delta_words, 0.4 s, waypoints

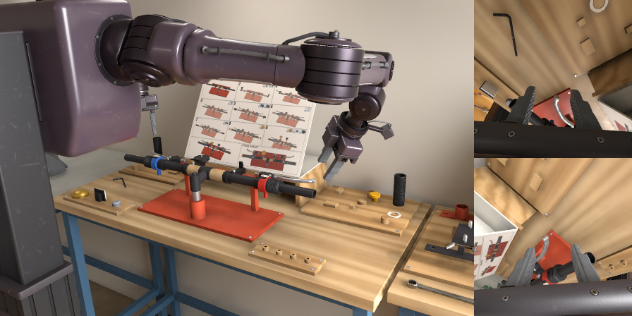R 199 383 1033, -34 85 41, 8 46 -89, 48. L -326 381 1441, 11 97 -24, 96 -3 29, 48. Base. Camera 545, -2 32 95, 100 5 0

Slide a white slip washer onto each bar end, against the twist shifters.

R right 30 down 4 away 23 tipnear 18 ccw 2 tipright 7 L right 10 down 16 away 31 tipaway 16 cw 12 tipleft 2 close 4 B500500500
